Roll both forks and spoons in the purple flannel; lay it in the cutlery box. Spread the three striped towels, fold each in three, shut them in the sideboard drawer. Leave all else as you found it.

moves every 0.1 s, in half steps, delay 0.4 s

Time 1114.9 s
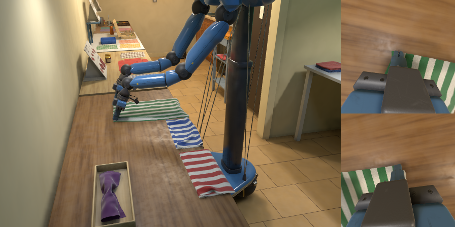C525 R405683684460591492480500598000e503619716 L415686626460591492480500598003e517615628

R505492496500500500540
R509488494500500500540
R512488494498500499540
R512492491500500500540
R512498491500502500532
R512502491
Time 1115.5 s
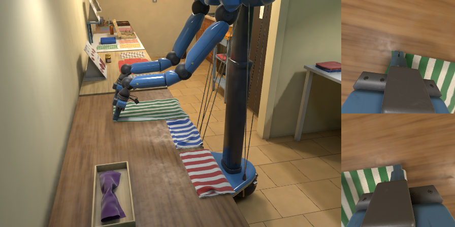C525 R406682684460591492480500598000e504619716 L415686626460591492480500598003e517615628

R510508493
R508510493
R505510494
R502506497
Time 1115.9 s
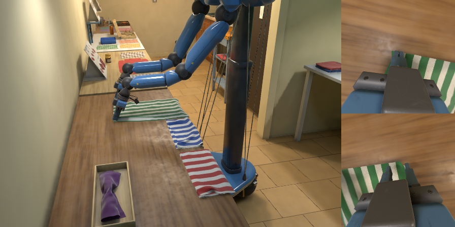C525 R409680682460591492481500598048e507621716 L415686626460591492480500598003e517615628

hold
hold
R502504501
R504506501
